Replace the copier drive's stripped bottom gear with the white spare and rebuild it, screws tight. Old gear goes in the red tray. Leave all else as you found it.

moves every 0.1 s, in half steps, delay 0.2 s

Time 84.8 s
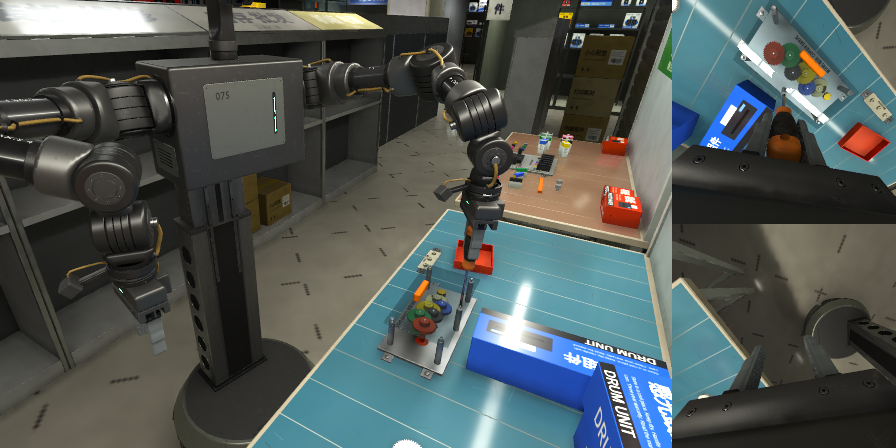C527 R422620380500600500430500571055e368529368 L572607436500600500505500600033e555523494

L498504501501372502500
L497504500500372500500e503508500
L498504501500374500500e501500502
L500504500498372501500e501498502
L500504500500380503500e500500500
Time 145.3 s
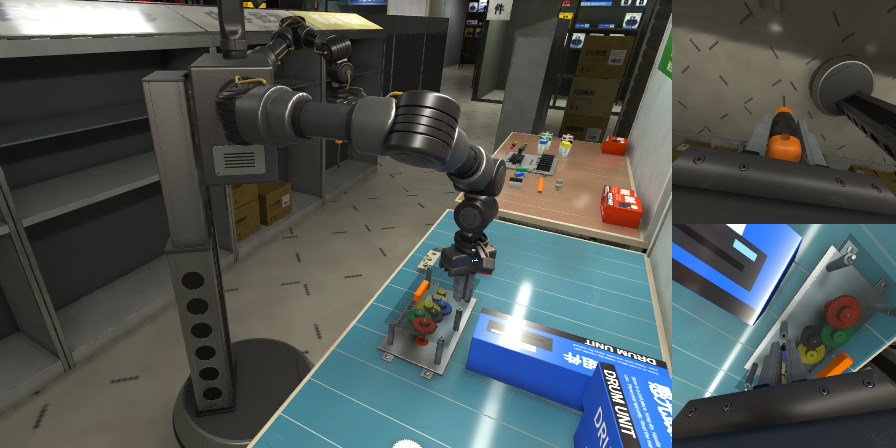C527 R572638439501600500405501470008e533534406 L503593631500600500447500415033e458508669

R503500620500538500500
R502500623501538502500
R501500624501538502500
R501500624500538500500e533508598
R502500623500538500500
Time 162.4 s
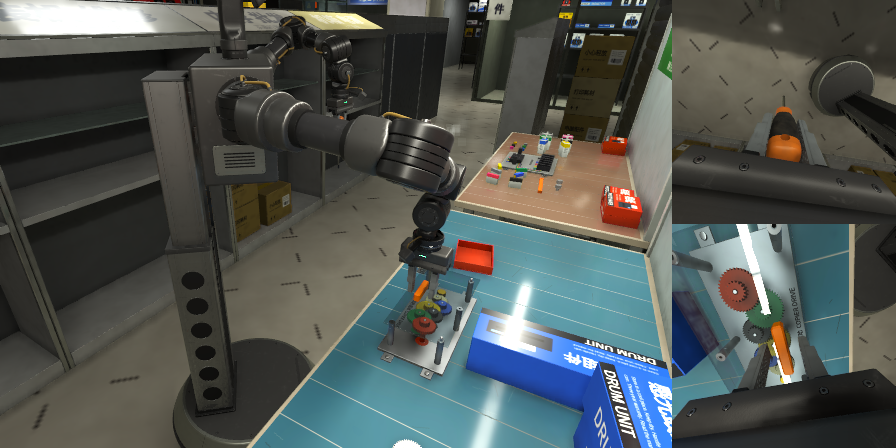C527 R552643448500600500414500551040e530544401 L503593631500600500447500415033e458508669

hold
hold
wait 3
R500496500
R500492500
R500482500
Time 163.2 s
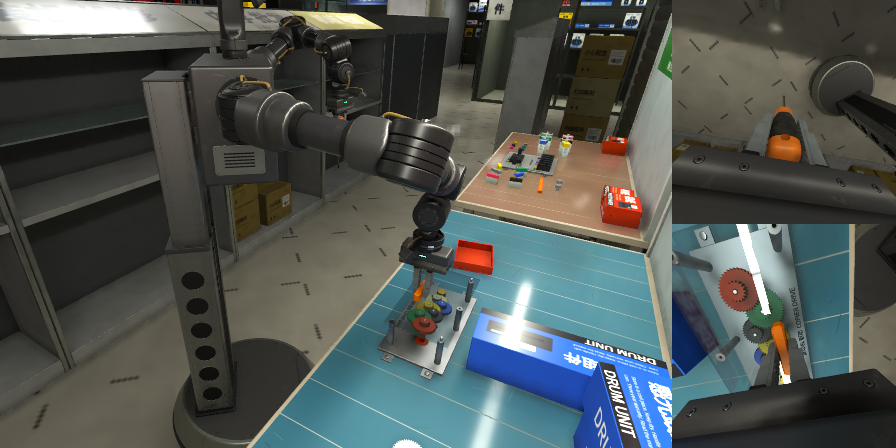C527 R552643448500600500414500551014e530544401 L503593631500600500447500415033e458508669

R496472495
R486466485
R472466469
R453476448
R439486426
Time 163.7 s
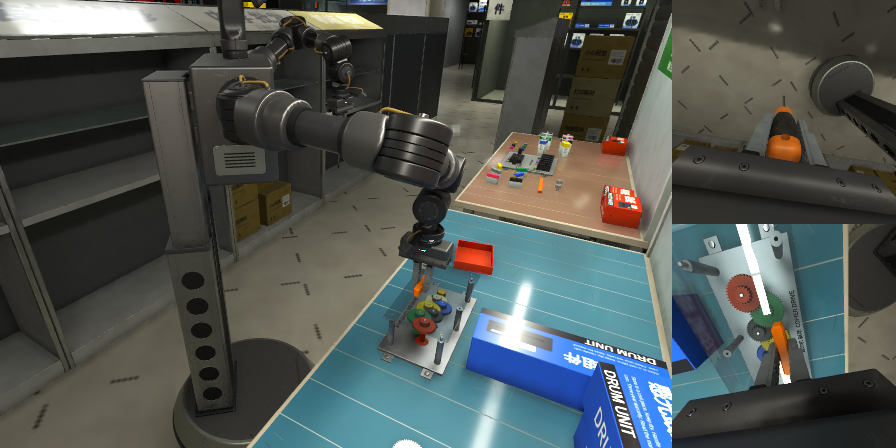C527 R550638447500600500414500551014e528541399 L503593631500600500447500415033e458508669

R427496412
R423500408
R419502406
R419502406
R418502407
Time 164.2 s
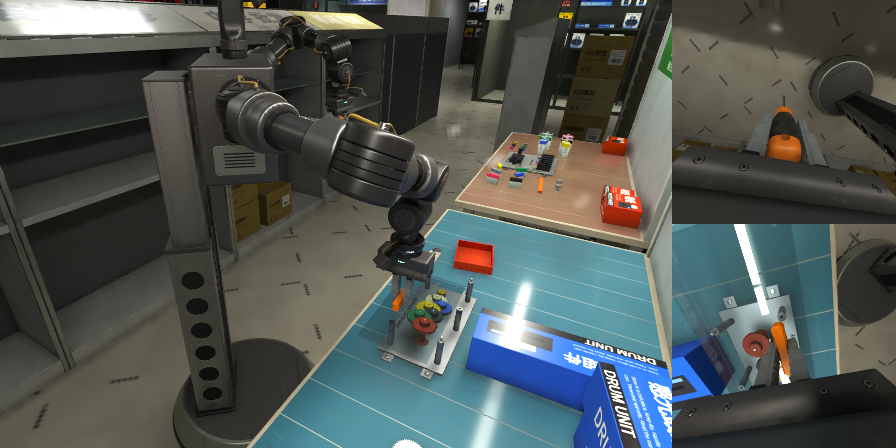C527 R535636428500600500414500551014e511541382 L503593631500600500447500415033e458508669

R420502407
R419502406
R419502406
R419502408
R420504407e368498484
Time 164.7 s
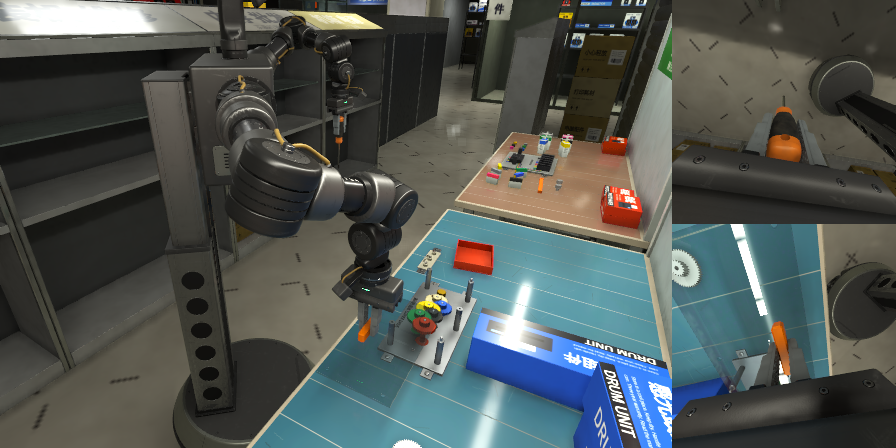C527 R515637405500600500414500551014e480544367 L503593631500600500447500415033e458508669

R426514415e387490492
R440528427
R457554450
R474576469
R489586486
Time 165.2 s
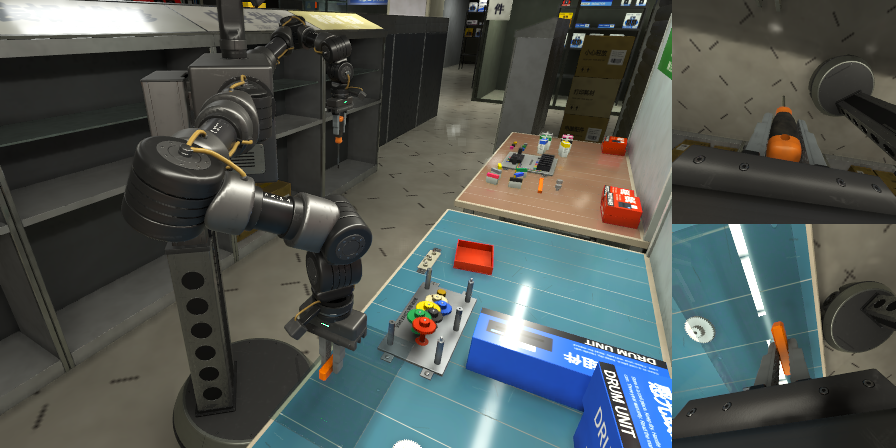C527 R498641385500600500414500551014e451543363 L503593631500600500447500415033e458508669

R498578494
R500558500e554500502
R500538503
R500520503
R500510500499500498526
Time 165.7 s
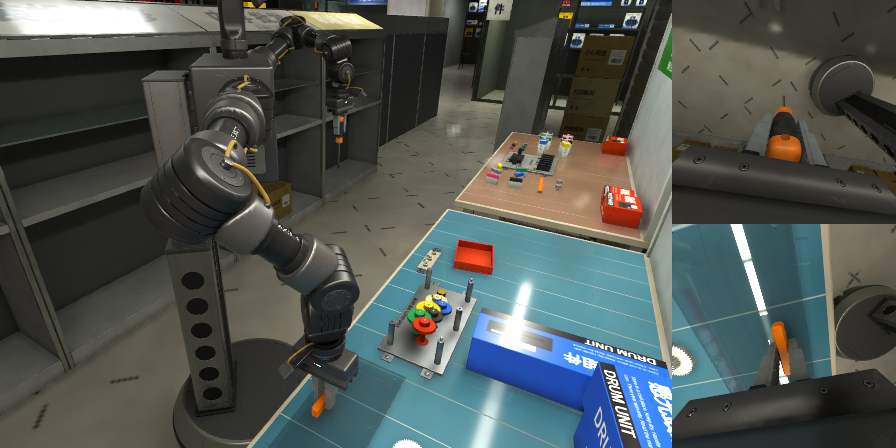C527 R496659382499600500414499551014e458544363 L503593631500600500447500415033e458508669

hold
hold
hold
R500500500
hold
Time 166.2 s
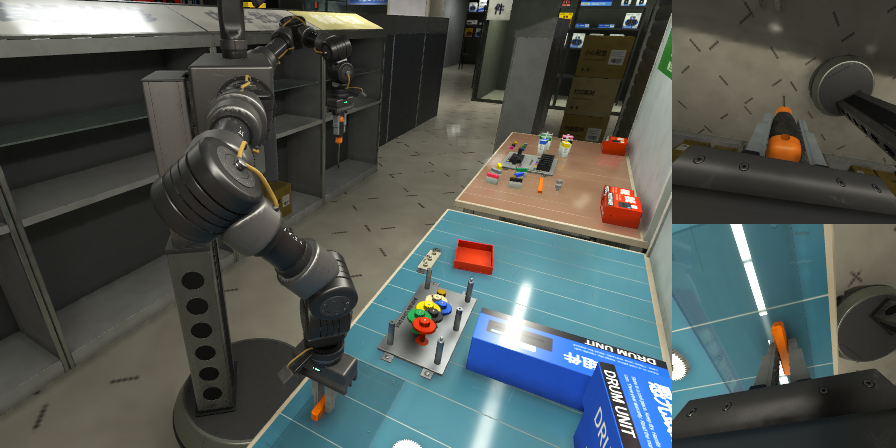C527 R496661382500600500414500551014e461544363 L503593631500600500447500415033e458508669

hold
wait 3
R500492500e502492499
R500478500e490486497
R498456501e479480498
R500438500e460480500
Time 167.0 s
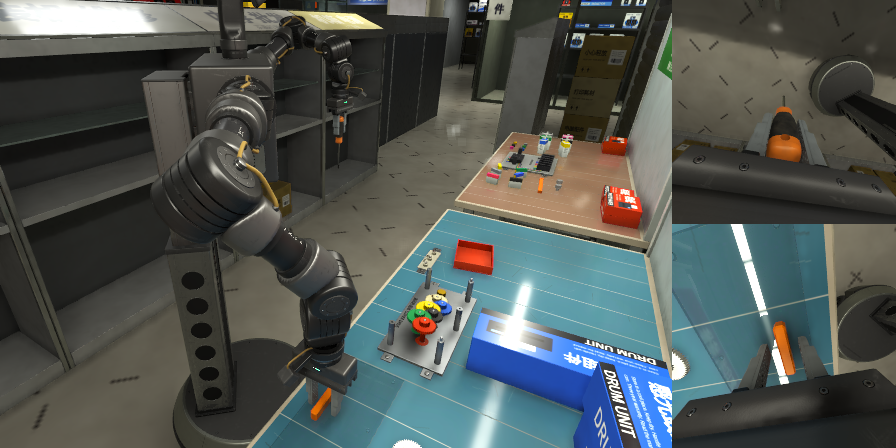C527 R496661382500600500414500551040e461543363 L503593631500600500447500415033e458508669

R502426503
R512426509
R529440526
R552460543
R577480562
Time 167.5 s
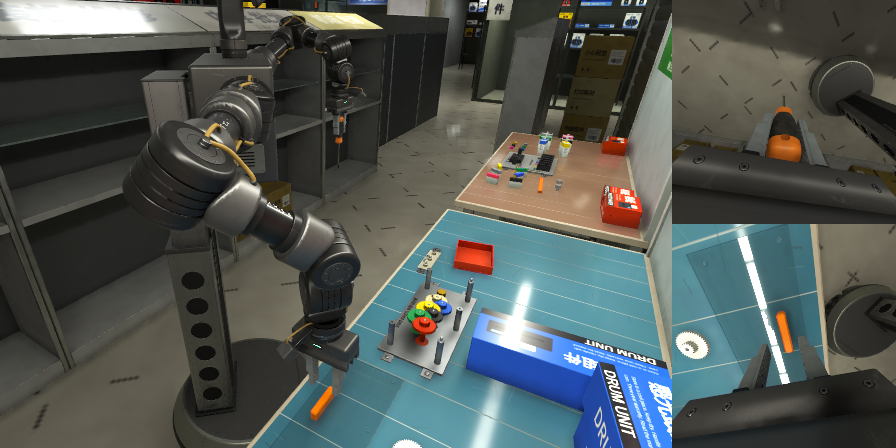C527 R496647383501600500414501551040e453539363 L503593631500600500447500415033e459508669

R591492572
R596498578
R596498578
R597496580
R596496578
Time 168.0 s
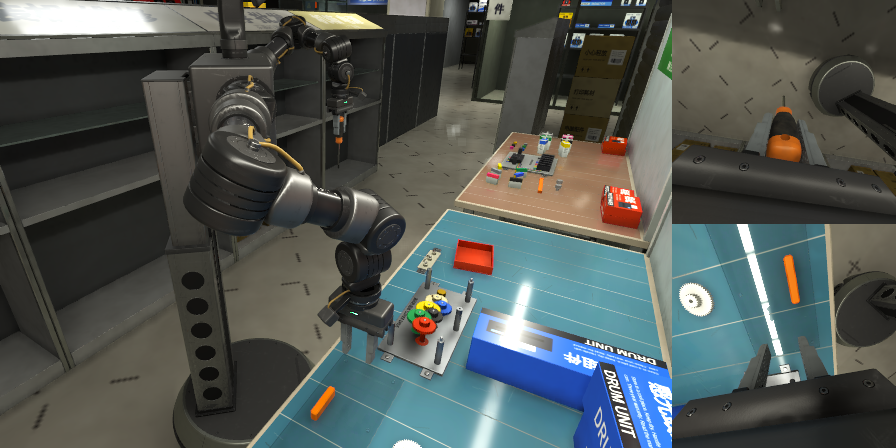C527 R511641395500600500414500551040e472542365 L503593631500600500447500415033e458508669

R596498578e614512549
R596498578
R590498573
R579500566
R558504547
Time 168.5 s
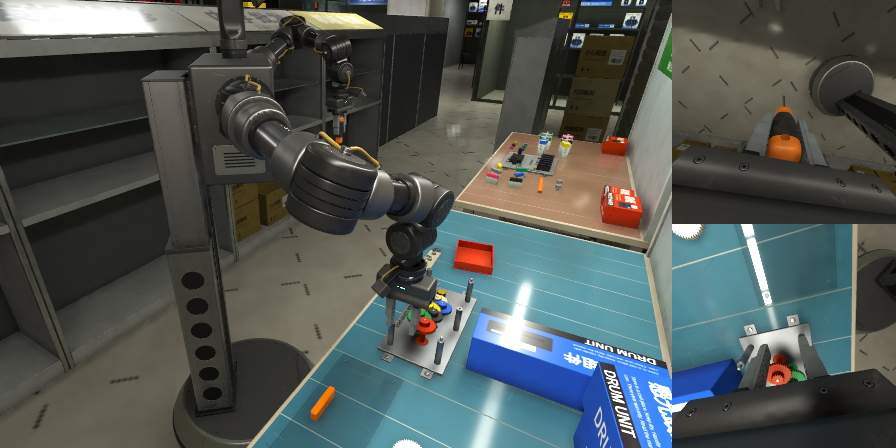C527 R537640416500600500414500551040e501547376 L503593631500600500447500415033e458508669

R536508528502500499500
R514510509
hold
R499504498
hold
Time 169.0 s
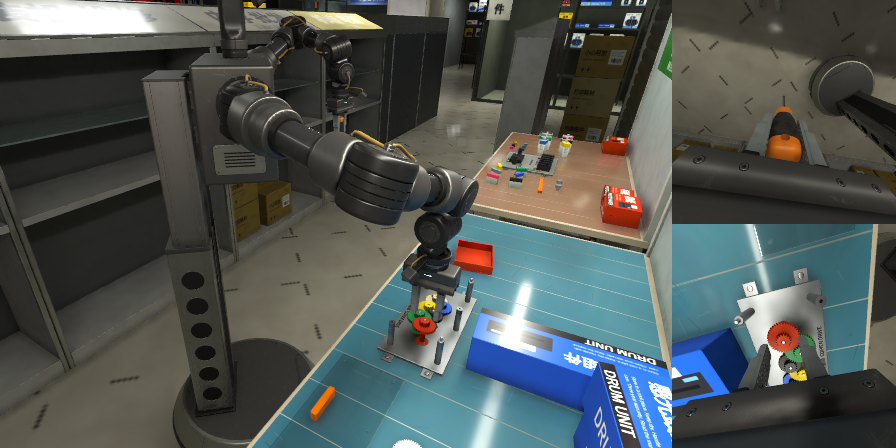C527 R550642426500600500414500551040e514549385 L503593631500600500447500415033e458508669

hold
hold
hold
R499504498
R500510500
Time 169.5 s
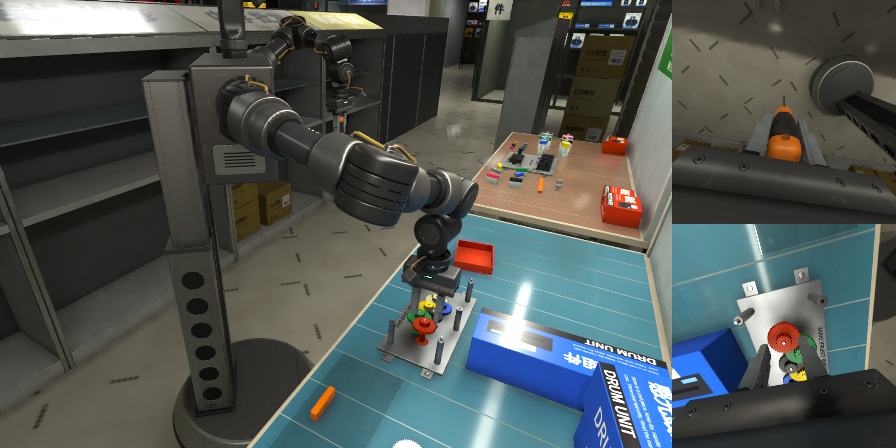C527 R550642426500600500414500551040e514549385 L503593631500600500447500415033e458508669

R500518500
R501524502
R500524500
R500518500
hold
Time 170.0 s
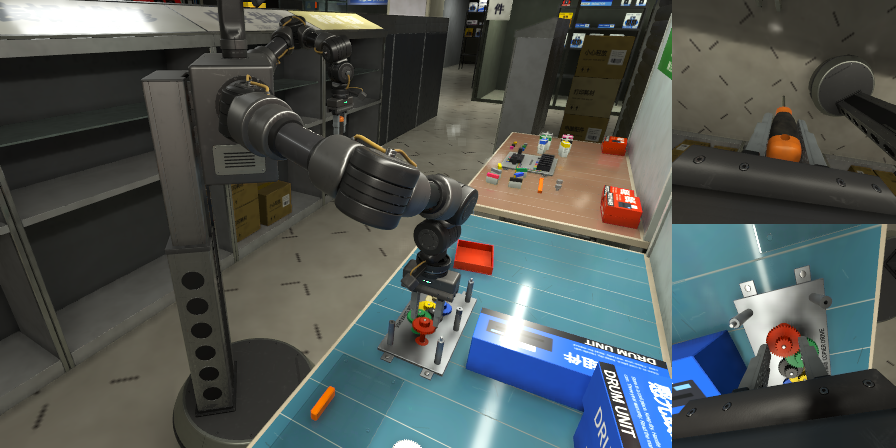C527 R550646426500600500414500551040e514550385 L503593631500600500447500415033e458508669

hold
hold
R500500500500500500460
hold
hold
hold
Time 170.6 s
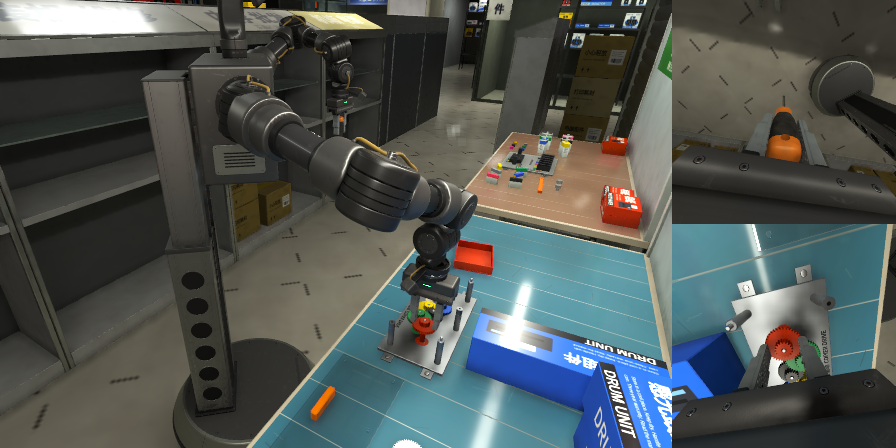C527 R550648426500600500414500551033e514552386 L503593631500600500447500415033e458508669

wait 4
R500494500
R500486500
R500470500
R496460501
R482454503
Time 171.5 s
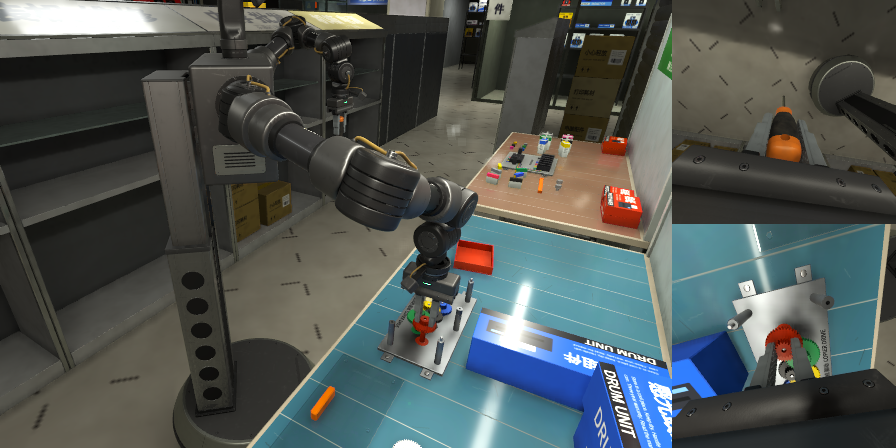C527 R550646426500600500414500551021e514551386 L503593631500600500447500415033e458508669

R462462503
R431476504
R403492508
R384504509
R380512510e460500473
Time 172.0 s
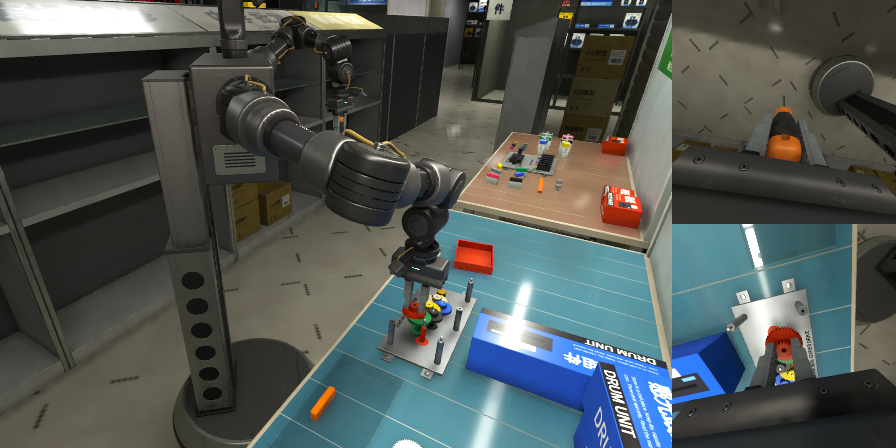C527 R541638427500600500414500551021e510548382 L503593631500600500447500415033e458508669

R402530509
R425552506
R458578504
R483590500
R497582500
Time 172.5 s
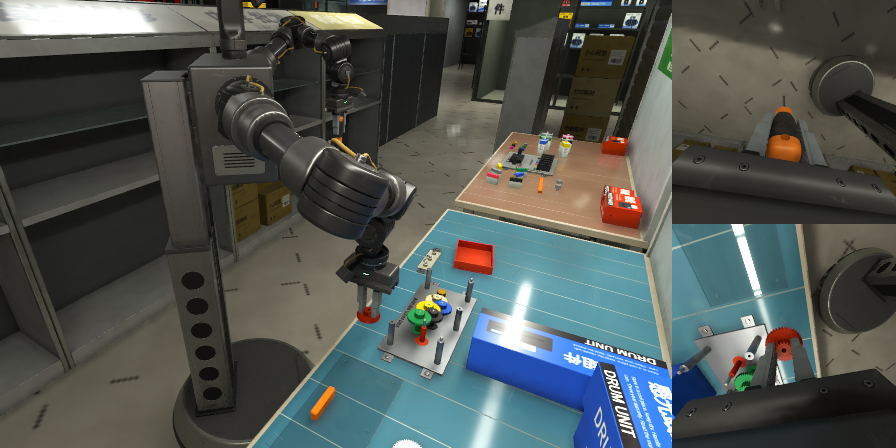C527 R518645429500600500414500551021e502550377 L503593631500600500447500415033e458508669

R502558499
R500532500
R500516500500500500517
hold
hold
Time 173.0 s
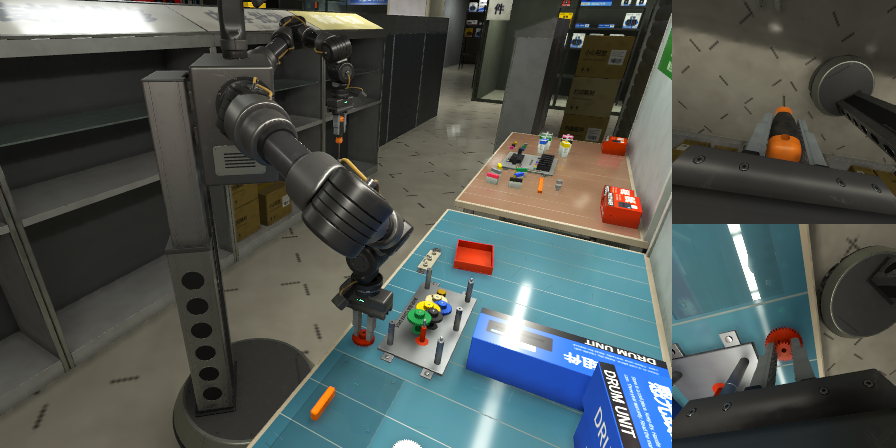C527 R517660429500600500414500551021e503557379 L503593631500600500447500415033e458508669

hold
hold
hold
hold
hold
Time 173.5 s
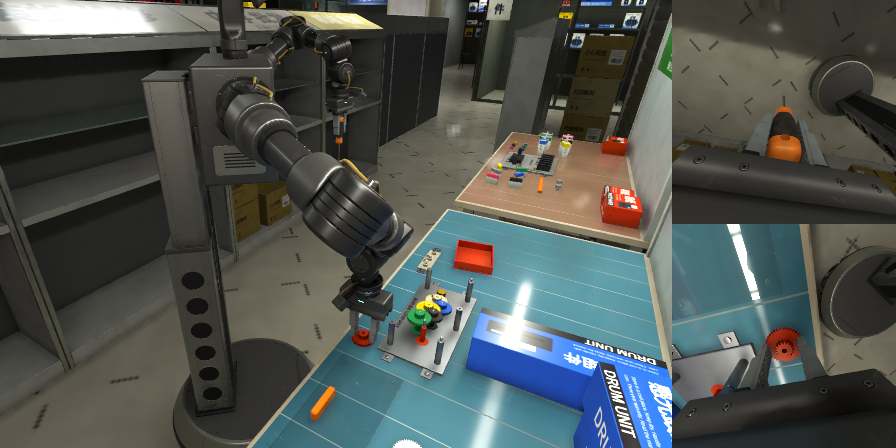C527 R517660429500600500414500551038e504558379 L503593631500600500447500415033e458508669

R500500500
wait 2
R500492500
R500480500
R500458500
R501442502
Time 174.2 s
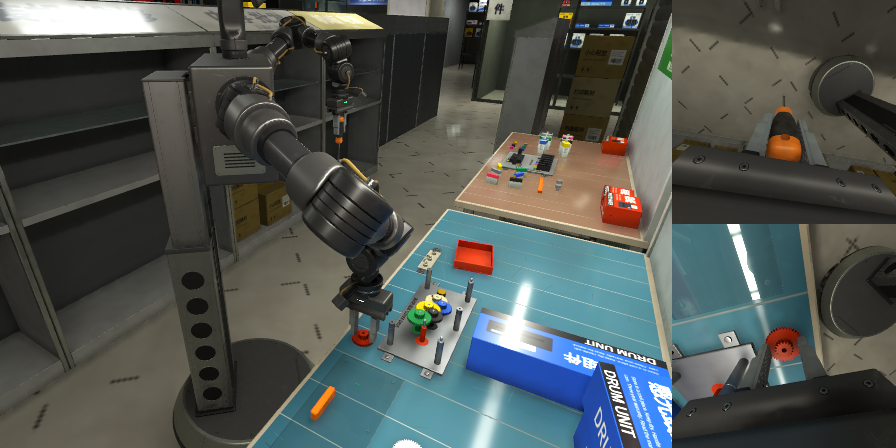C527 R517660429500600500414500551038e504558379 L503593631500600500447500415033e458508669

R507430502
R515432504
R542444509
R568460514e538482524
R596480521e555488536
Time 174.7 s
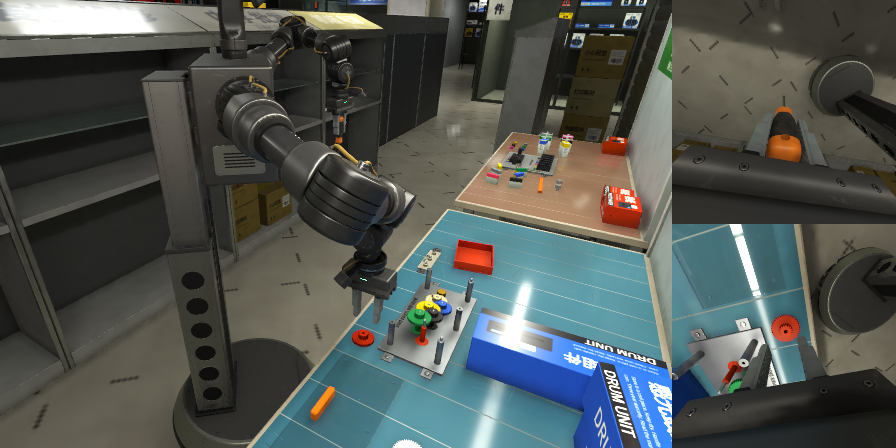C527 R519645430500600500414500551038e502552377 L503593631500600500447500415033e458508669

R610494523e562490543
R607504522e559500546
R594506519
R568508514
R539512506
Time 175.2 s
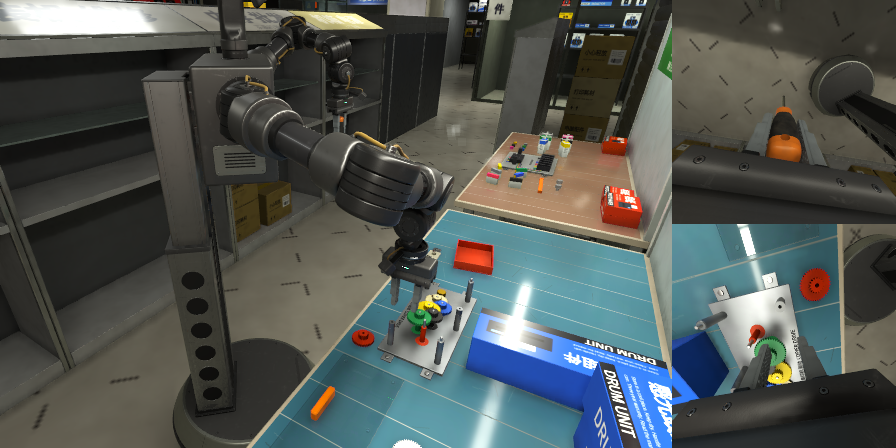C527 R542642435499600500414499551038e514549385 L503593631500600500447500415033e458508669

R517512500
R505508496
hold
hold
hold
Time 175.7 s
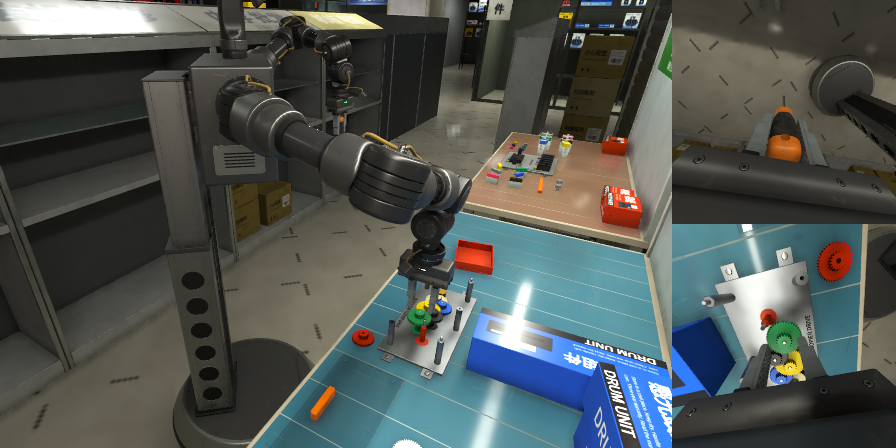C527 R549644435499600500414500551038e519551390 L503593631500600500447500415033e458508669

R500504500
R500510500
R498520501
R498524501
R498524501
R500516500
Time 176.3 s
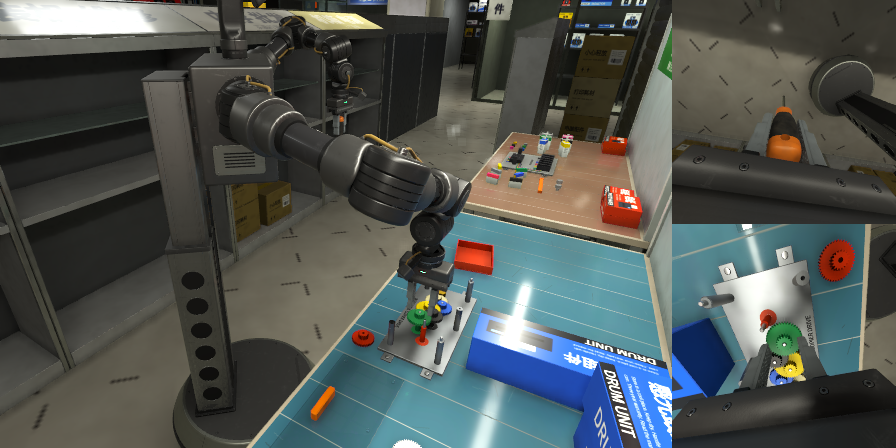C527 R549645435500600500414500551038e519552390 L503593631500600500447500415033e458508669

R500508500
hold
hold
R500500500500500500462
hold
hold
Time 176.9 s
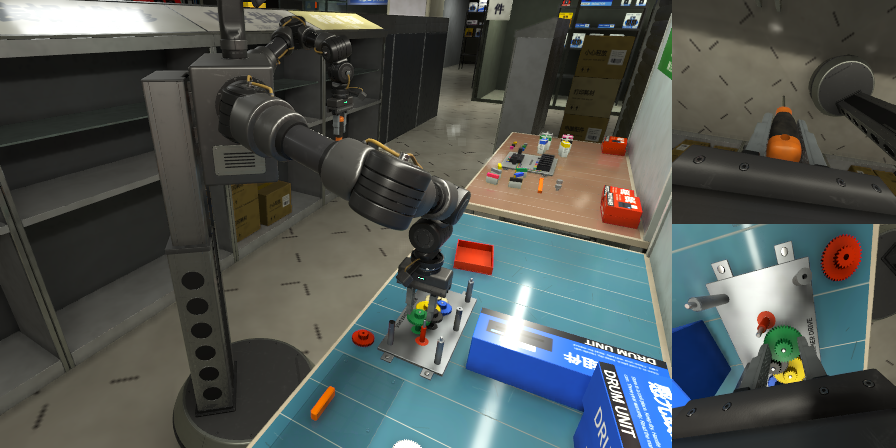C527 R549649436500600500414500551038e519553391 L503593631500600500447500415033e458508669

hold
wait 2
R499496498
R499490498
R500478500
R498470501
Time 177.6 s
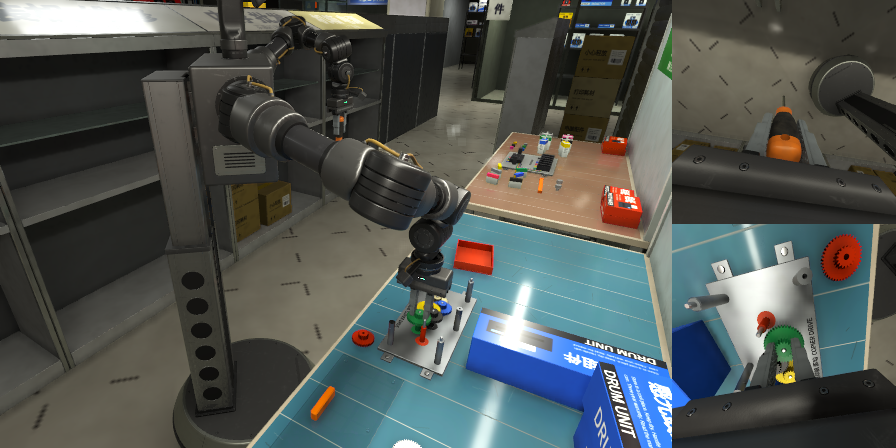C527 R549649436500600500414500551021e519553391 L503593631500600500447500415033e458508669

R488462504
R475460506
R449466516e489476486
R430476520e494474492
R413496528500500500500
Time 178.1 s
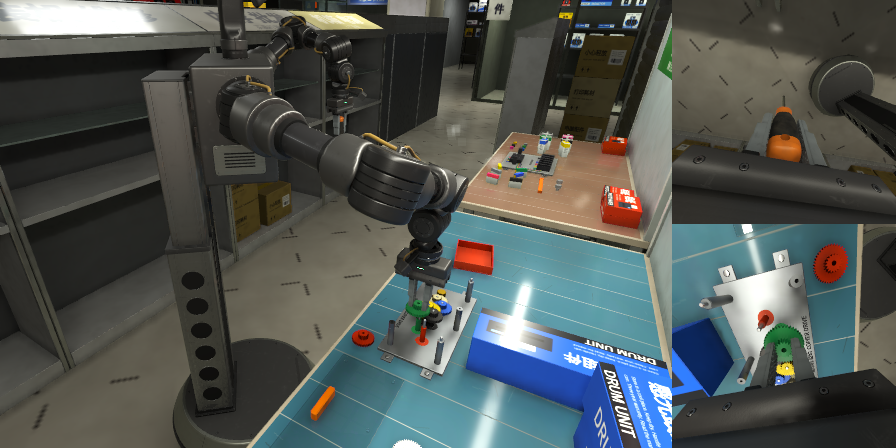C527 R547642436500600500414500551021e518550389 L503593631500600500447500415033e458508669

R410516527
R424542522
R448564517
R472578509
R490578503
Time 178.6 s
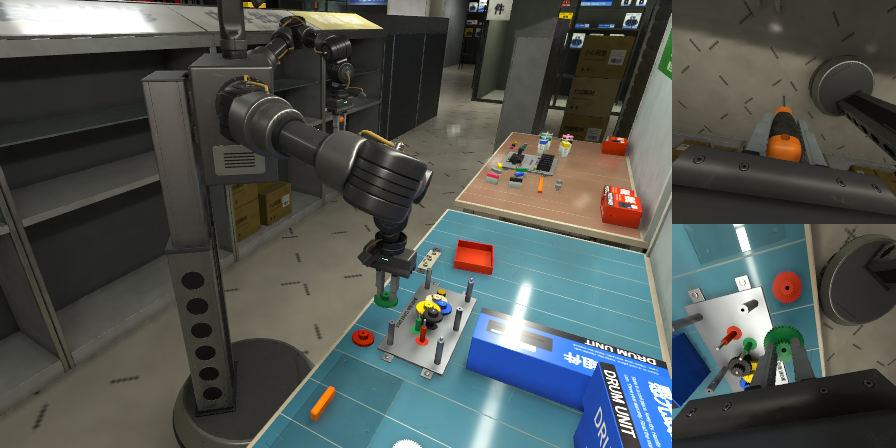C527 R530642441500600500414501551021e517550388 L503593631500600500447500415033e458508669

R499562498
R500542500
R500522500
R500510500500500500517
R500504500
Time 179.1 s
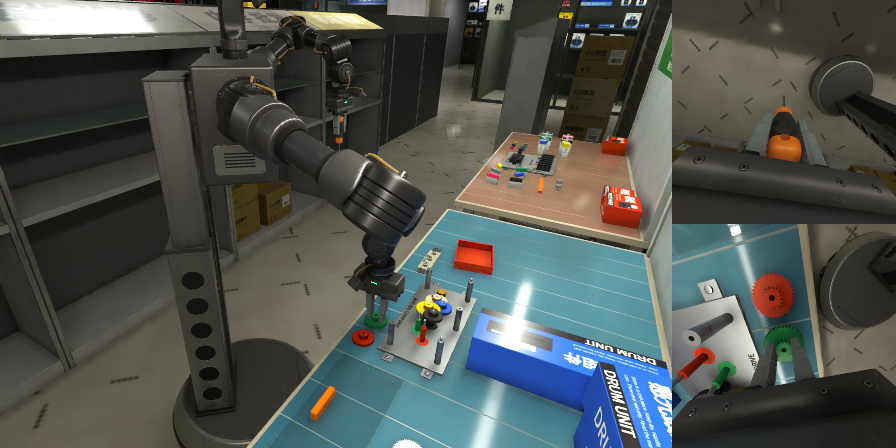C527 R525659443500600500414500551021e518560390 L503593631500600500447500415033e458508669

hold
hold
hold
hold
hold
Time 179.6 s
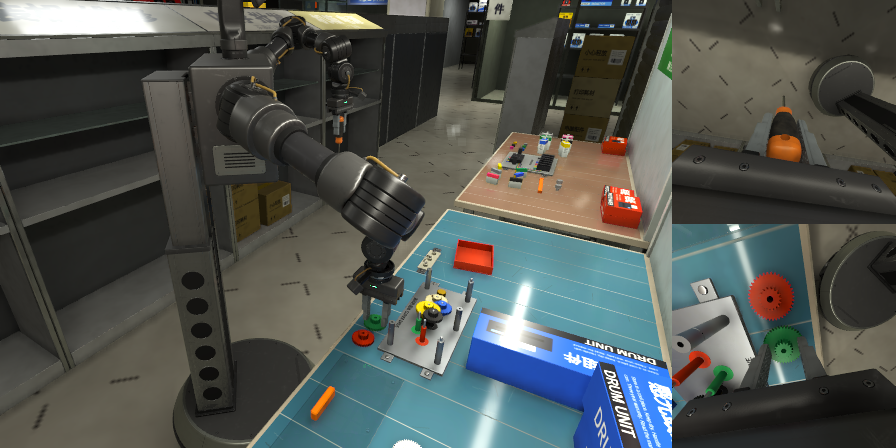C527 R525661443500600500414500551038e517561391 L503593631500600500447500415033e458508669

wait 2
R500492500
R500482500
R500464500
R503448500
R510436500
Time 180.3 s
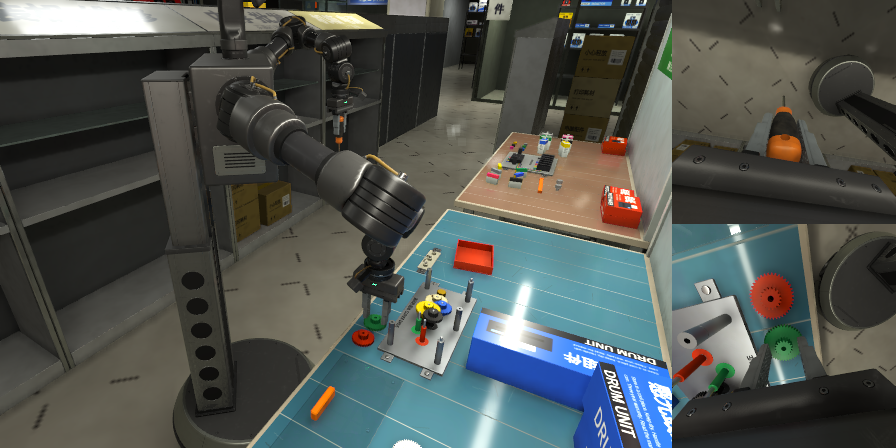C527 R525658443500600500414500551038e517560390 L503593631500600500447500415033e458508669

R526438498
R549450496
R575466494
R598484491
R611494492
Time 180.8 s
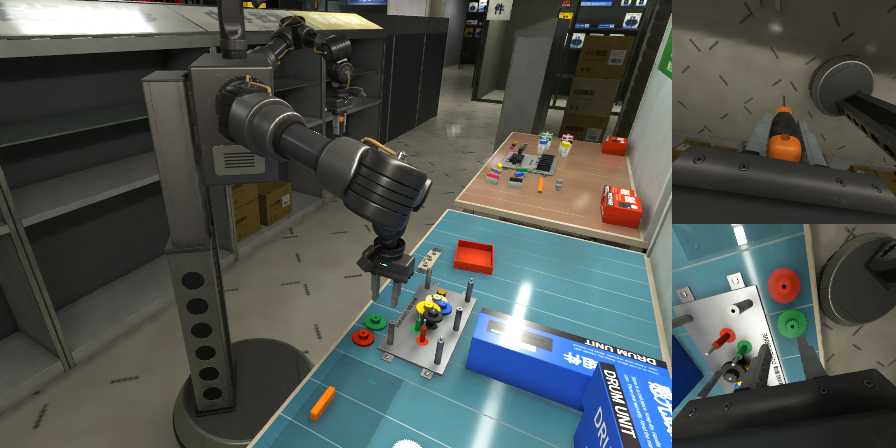C527 R531645442500600500414500551038e518552389 L503593631500600500447500415033e458508669

R606502491
R591506492
R561510492e517500520
R535512494e514498515
R515510494
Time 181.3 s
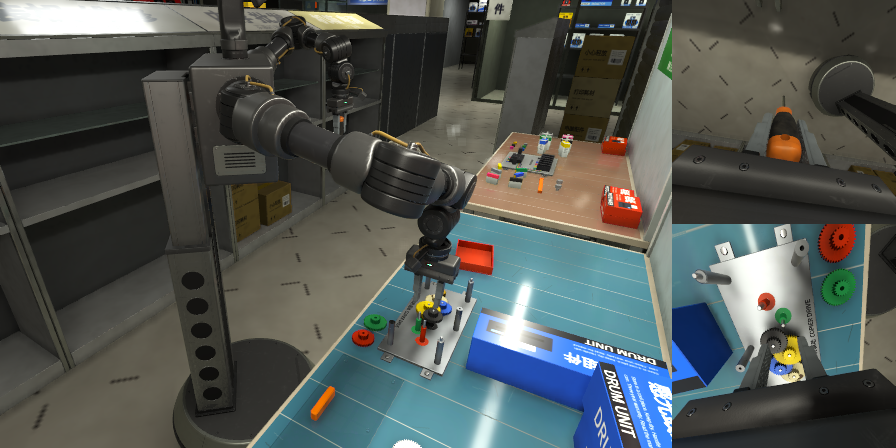C527 R555644440499600500414499551038e524551395 L503593631500600500447500415033e458508669

R504508495
hold
hold
hold
R500504500
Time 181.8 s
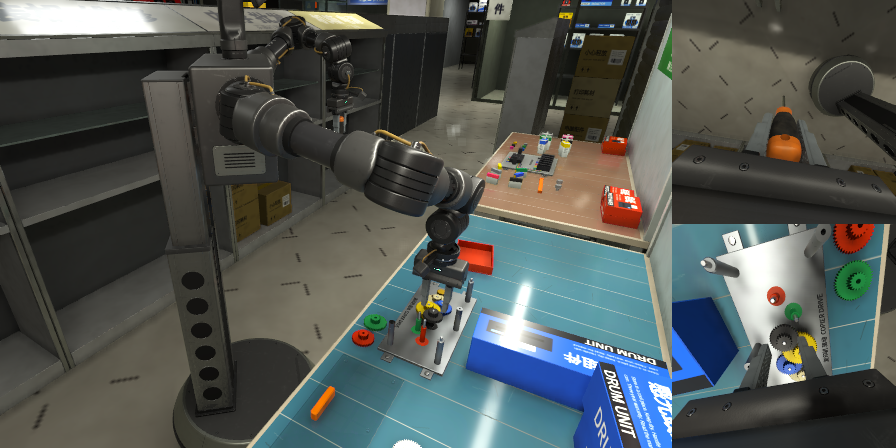C527 R558646439500600500414500551038e525551396 L503593631500600500447500415033e458508669

R500510500
R500520500
R498526501
R498524501
R500516500
hold
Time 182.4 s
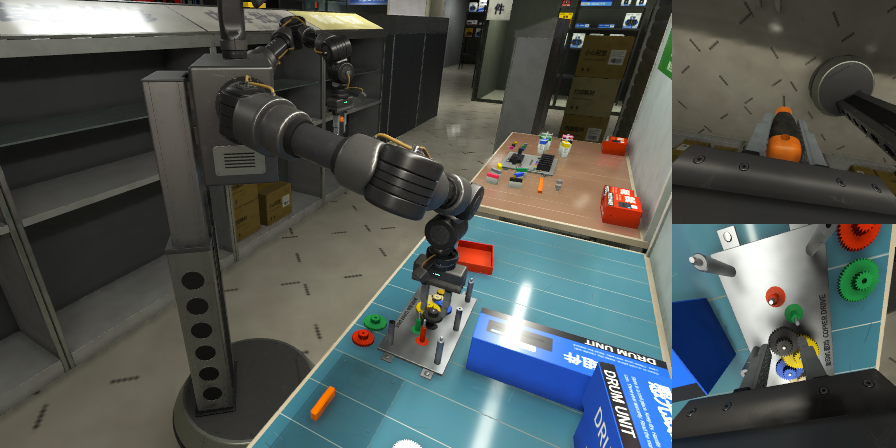C527 R558649439500600500414500551038e526553397 L503593631500600500447500415033e458508669

hold
hold
R498500501500500500462
hold
hold
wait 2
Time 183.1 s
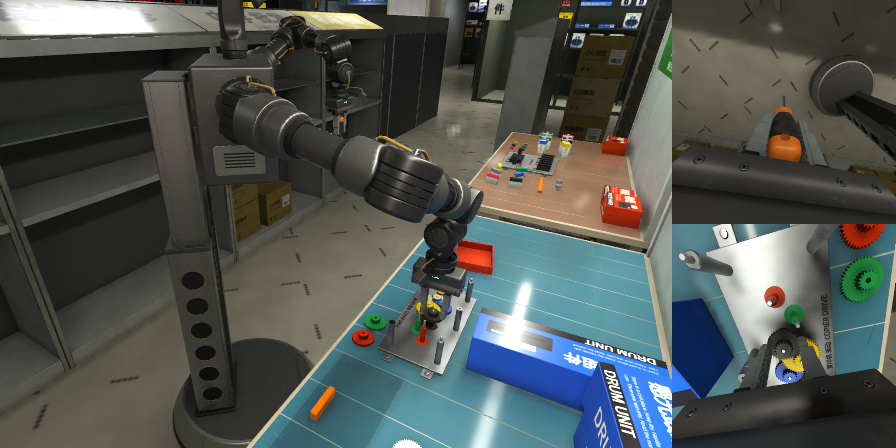C527 R558652440500600500414500551034e526554397 L503593631500600500447500415033e458508669

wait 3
R500494500
R500488500
R500476500
R497466500
R489458506
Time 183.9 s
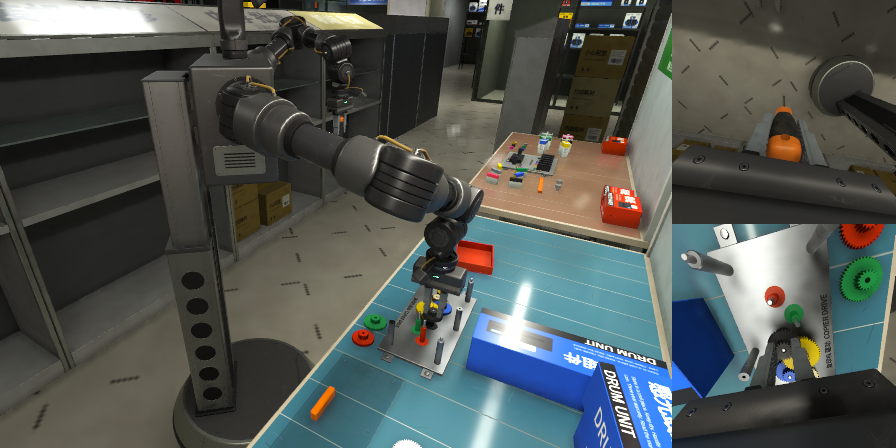C527 R558651440500600500414500551021e526553397 L503593631500600500447500415033e458508669

R475458516
R452468533
R432480549
R414494559e514492515
R411506562e522496526
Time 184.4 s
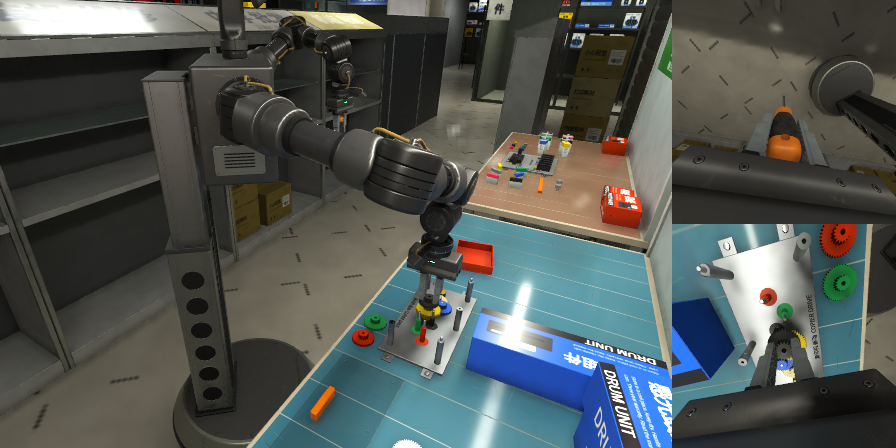C527 R554642442500600500414500551021e525549396 L503593631500600500447500415033e458508669

R421528554e524512532
R440550540e518536531
R465570524e510548523
R484578509e502550516
R496568501e496544508
